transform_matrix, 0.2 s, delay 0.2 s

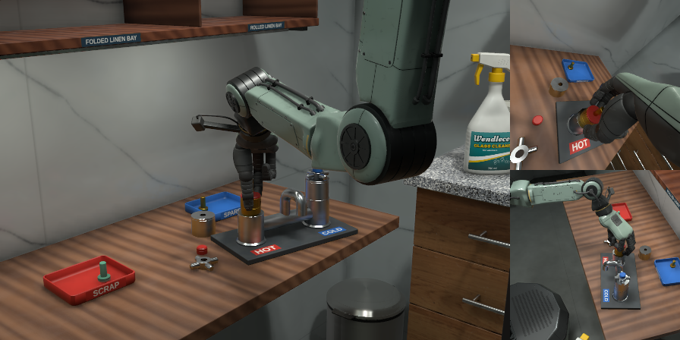R 472 -296 110, -1 0 -100, 40 -92 0, 47, tips 20 23 148, 31 89 150, 8 89 150, -13 48 79. Camera -122 720 517, 48 -83 -29, -87 -49 -1
matrix: 0.915 0.403 -0.008 0.472 0.403 -0.915 -0.002 -0.296 -0.007 -0.002 -1.000 0.110; gripper: 0.047; thumb: 0.020 0.023 0.148; index: 0.031 0.089 0.150; middle: 0.008 0.089 0.150; ring: -0.013 0.048 0.079

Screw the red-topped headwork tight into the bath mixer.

matrix: 0.663 0.748 -0.003 0.472 0.748 -0.663 -0.001 -0.296 -0.003 -0.001 -1.000 0.110; index: 0.031 0.089 0.149; middle: 0.008 0.088 0.150
